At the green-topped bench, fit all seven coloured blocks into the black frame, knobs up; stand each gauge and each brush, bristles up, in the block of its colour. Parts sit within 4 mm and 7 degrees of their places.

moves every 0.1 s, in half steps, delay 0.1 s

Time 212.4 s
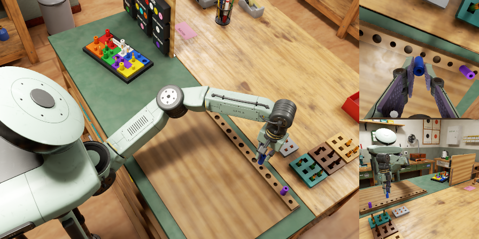C554 R581767414501600500579500439017e500729439

R402498613499502502500e398496589
R405500610e398502576
R404502614499502502500e396504567
R405502612499502502500e397506557
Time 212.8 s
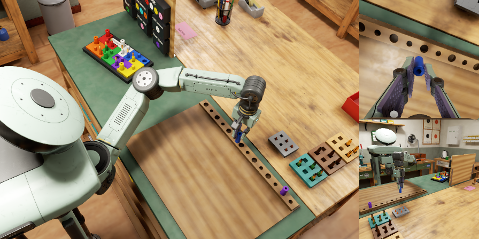C554 R561767437501600500578499438017e478729455

R404502614e396508548
R404502616501502503500e399510541
R407502613e405514532
R407500613499502502500e405514526
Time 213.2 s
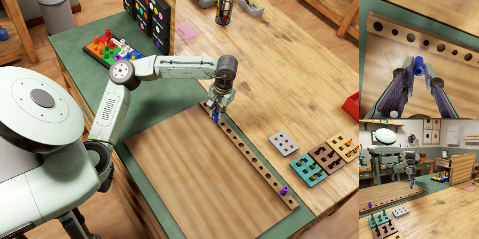C554 R544768457500600500578500437017e457731464

R405502612e410516519
R405500612500502500500e415518515
R407502611502502501500e424516509
R407502613e431512505
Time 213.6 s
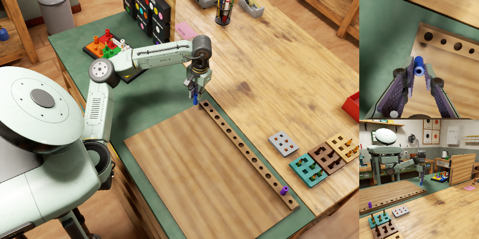C554 R524768480501600500577499436017e439734468

R405500612501502503500e439512501
R405500610e448512500
R405500612500502500500e454510498
R407500613e466510500
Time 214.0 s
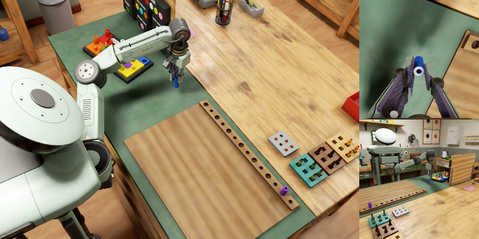C554 R502768506501600499576499435017e427737468

R407502613502502501500e475506498
R407504613e487504500
R410504610502502501500e499504502
R414506603502502501500e511504504
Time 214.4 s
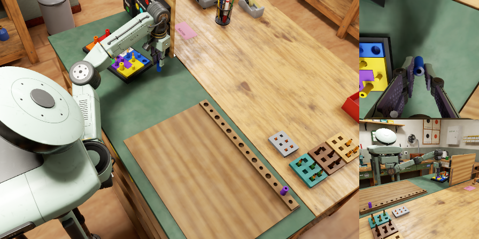C554 R485768527501600499575499434017e424739468

R424512593e520504504
R447520565
R470526541
R490520518
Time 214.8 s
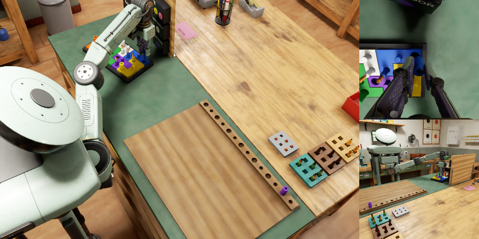C554 R472772541501600499575499434017e427740469

hold
hold
hold
R502502501
R503506499
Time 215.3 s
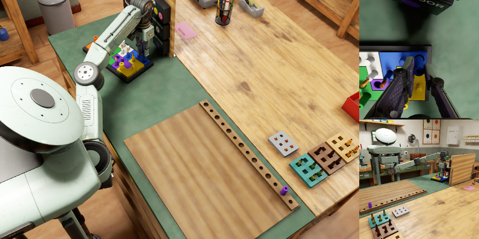C554 R472773542500600500575500434017e427741469

R501512498
R500516500
R500518500
R500516500
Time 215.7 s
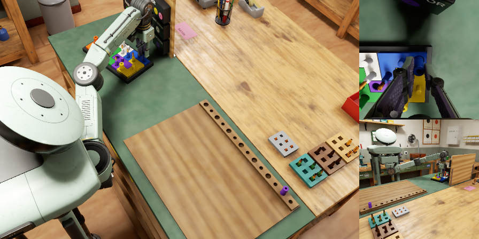C554 R472776542500600500575500434017e426743469

R500512500
R500508500500500500510
R500504500500500500508
hold
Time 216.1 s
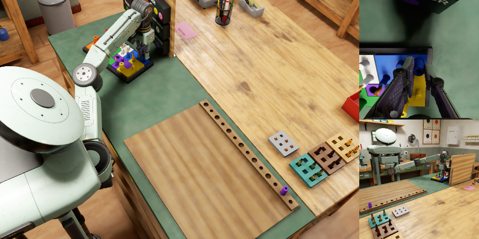C554 R473778542500600500575500433019e425744469

hold
R500496500
R500474500
R504452495
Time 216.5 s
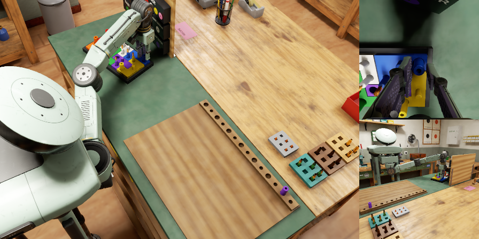C554 R472776542500600500575500434026e426743469

R521448473
R544460449e494478492
R565476422500502500500e480482489
R580488404e482486492
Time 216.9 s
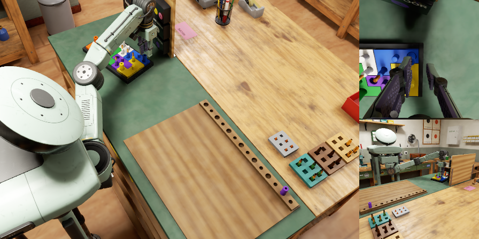C554 R480768532500600500574500433026e425738468

R588494392500502500500
R590498390
R590500392498502499500e518500504
R590502392498502499503e527492502
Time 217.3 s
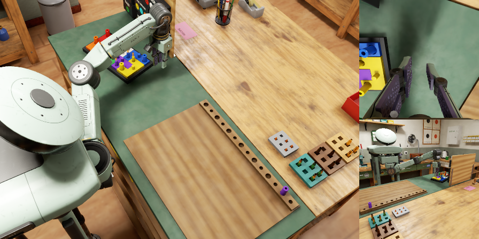C554 R496767513500600501574501433026e425737467

R588502392498502499503e535488501
R590500390e546490502
R593500389498502499500e556490501
R589500394498502499500e561490499
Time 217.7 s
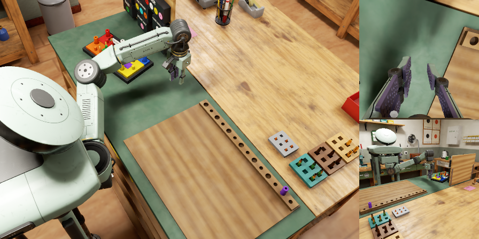C554 R517767488500600501573501431029e434735468

R590502392e566490496
R587500394498502499500e571490494
R588500392e580486488
R590500392498502499503e583486483
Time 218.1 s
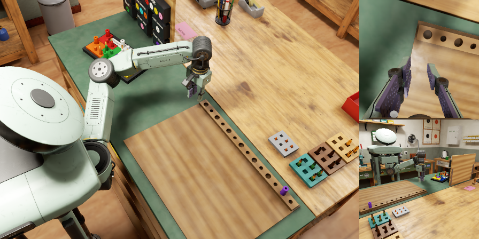C554 R533767468500600501572501431029e449732466

R590500392e589488478
R590500390499502497500e593488471
R587500394e593490465
R590500392500502500500e596492457
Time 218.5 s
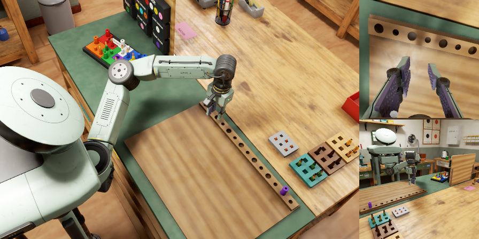C554 R554767443500600500571500430032e468730460

R586500396500502500500e596494451
R590500392e599496442
R587500394499502497500e594500436
R590500392e596502426
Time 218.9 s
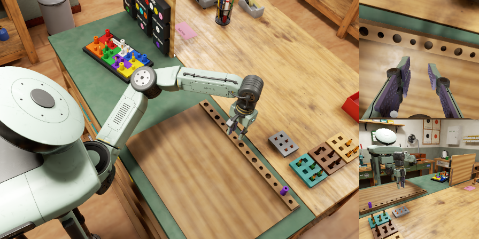C554 R572767421499600500570501429032e489729448

R589502394501502498500e595506415
R588502396501502498500e590508405
R587502394e587512394
R587502394501502498500e581516379
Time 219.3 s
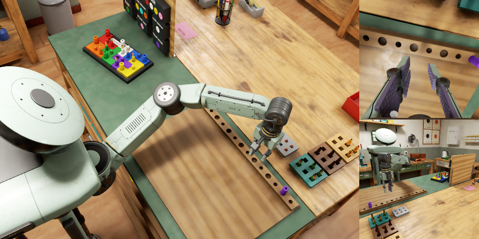C554 R588767402499600500569500428032e509730428

R583508401501504498500e573520372
R575514413e560522372
R553522441
R529524469
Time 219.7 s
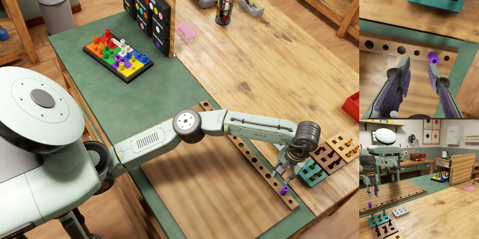C554 R604769382499600500568501427032e522735403

R513518492
hold
hold
hold
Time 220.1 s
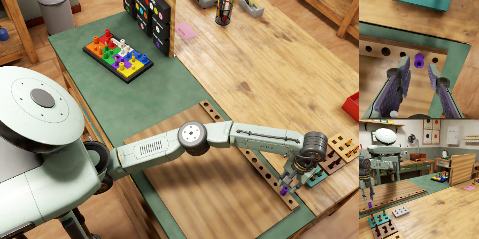C554 R606772379500600500568500427032e522736401

R500516500
R500532500
R502538501
R501528503500500500479
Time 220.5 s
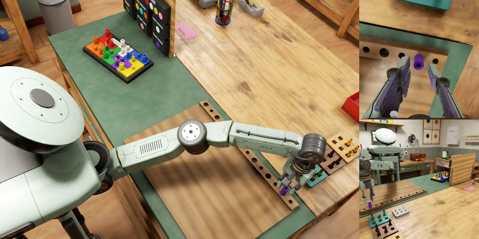C554 R606776379500600500568500427032e522738404

R500516500
hold
hold
hold
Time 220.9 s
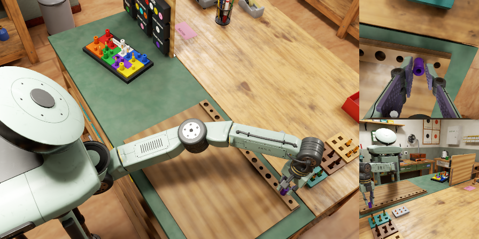C554 R607779379500600500568500427019e523739405

hold
R500498500500500500492
hold
R500494500
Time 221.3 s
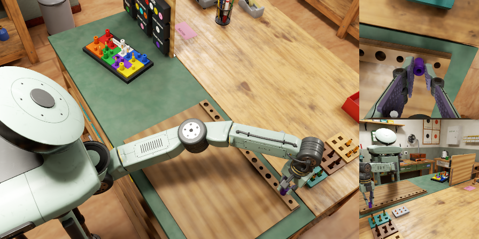C554 R607779379500600500568500427018e523739405

R499472502
R494450504
R476448524
R454464546e463468574
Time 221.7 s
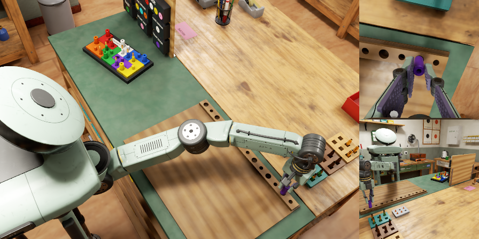C554 R605772381500600500568500427018e521736405

R429480576500498500500e440468621
R409490592e421474639
R398496601497498501500e412480635
R398498601e405486618
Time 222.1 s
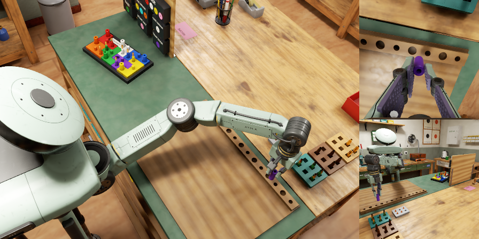C554 R588769398502600501569499427018e506730432

R398498601499498504500e402490601
R400498600e400492587
R398498599e396496580
R398498599499498502500e393500570
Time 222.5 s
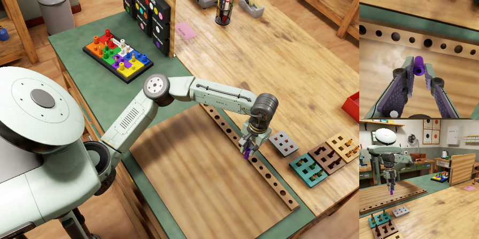C554 R570768416501600500569500428018e485728451

R398498601e387504562
R400498602499498502500e390508553
R400498602e389510544
R400498600499498502500e392512534
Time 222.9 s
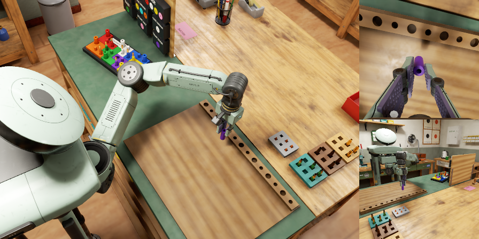C554 R549767437501600500570499429018e461729462

R398498601e392516528
R400498600e395518520
R400498600501498503500e401518512
R400498600e410518506
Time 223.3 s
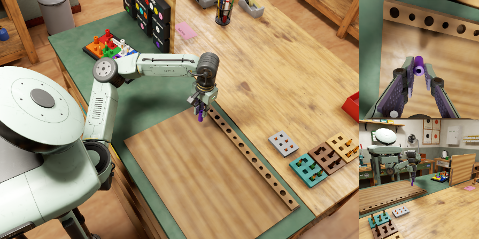C554 R528767458501600500571499430018e439733467

R400496602499498502500e409520502
R397496603500498500500e413518497
R400498602e414500485
R403498599e425486478
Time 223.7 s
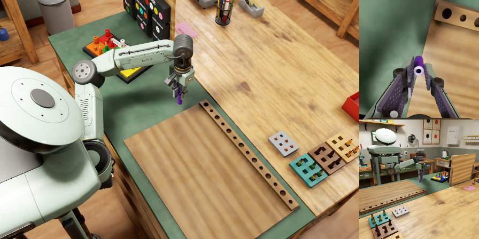C554 R507766479501600500572499431018e421736466

R400496600501498503500e435494479
R398498599e447510487
R400498600500498500500e457512490
R400498602500498500500e465510491
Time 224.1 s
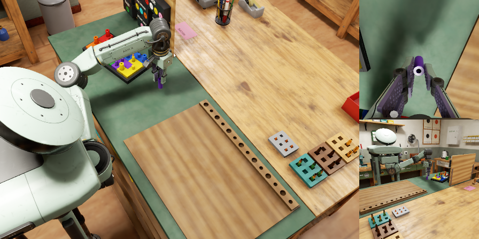C554 R484766502501600499573499431018e409737463

R400496602502498501500e473508491
R403498599e486508498
R403498599502498501500e494502498
R403498599e508498502
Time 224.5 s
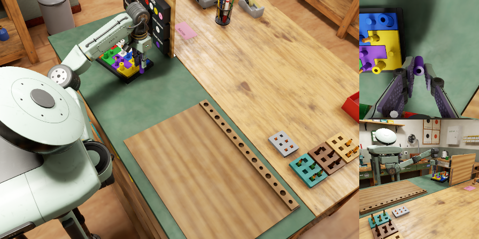C554 R466765520501600499573499432018e406738462

R402498601501498503500e523496507
R411500593e536498512
R426510579504498501500e536502514
R444524562504498501500e528508511
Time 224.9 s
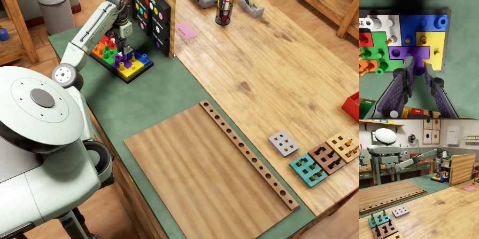C554 R446765540501600499574499433018e412738464

R469538536
R489542515
R501530504
hold
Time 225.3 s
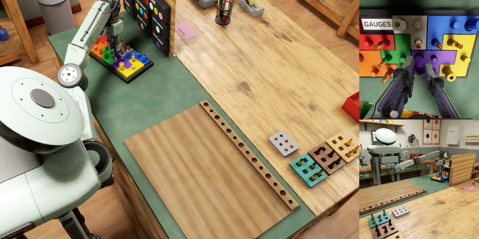C554 R440772546500600500575500433018e412741465

hold
R502500501
hold
R502504501
R500506500
